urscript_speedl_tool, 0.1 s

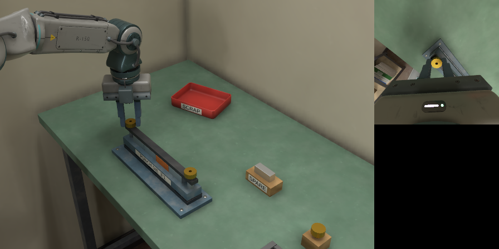R -154 637 942, -1 100 -1, 100 1 3, 27. Camera 730, -1 57 82, 100 2 0

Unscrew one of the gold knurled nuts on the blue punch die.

speedl(in_tool([0.000, 0.000, 0.000, 0.00, 0.02, -2.01]), a=5)
rq_move(255)
